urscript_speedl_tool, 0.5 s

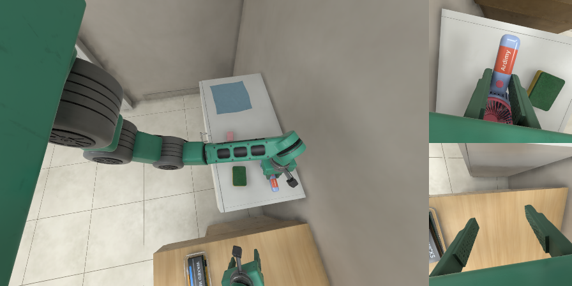R 111 656 -189, 25 95 19, 88 -31 35, 80. L 251 659 99, 12 96 -24, -99 9 -13, 28. Base. Camera 817, 0 93 36, 100 0 0

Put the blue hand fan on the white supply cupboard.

speedl(in_tool([0.000, 0.000, 0.000, 0.00, 0.00, 0.00]), a=5) # right
rq_move(58) # right
speedl(in_tool([-0.001, 0.000, 0.000, 0.00, 0.00, 0.00]), a=5) # left
rq_move(255) # left
set_base([0.030, 0.031, -0.003])
